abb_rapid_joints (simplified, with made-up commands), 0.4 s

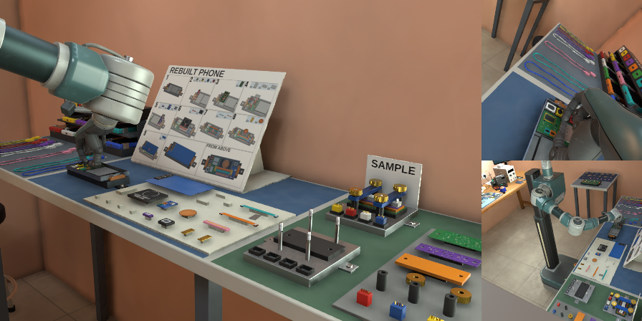R joints 67 12 -86 74 90 -48 -32, 529 170 24, -2 6 -100, 8 100 6, 12, tips 18 28 107, 18 65 108, 6 45 62, -10 42 56, -22 42 51. Torso joints 685. Base. Camera -48 -876 332, 72 65 -25, 68 -74 1
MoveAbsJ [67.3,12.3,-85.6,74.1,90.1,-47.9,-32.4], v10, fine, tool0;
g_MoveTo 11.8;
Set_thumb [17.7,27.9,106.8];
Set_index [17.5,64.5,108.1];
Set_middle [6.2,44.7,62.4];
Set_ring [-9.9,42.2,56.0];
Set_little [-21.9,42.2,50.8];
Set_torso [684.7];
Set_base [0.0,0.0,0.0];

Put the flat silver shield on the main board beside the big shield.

MoveAbsJ [67.1,12.2,-85.5,73.9,90.1,-47.8,-32.7], v10, fine, tool0;
g_MoveTo 0.0;
Set_thumb [17.5,32.9,104.2];
Set_index [18.7,57.3,105.0];
Set_middle [6.2,44.8,62.3];
Set_ring [-10.4,41.7,56.6];
Set_little [-21.2,41.3,51.4];
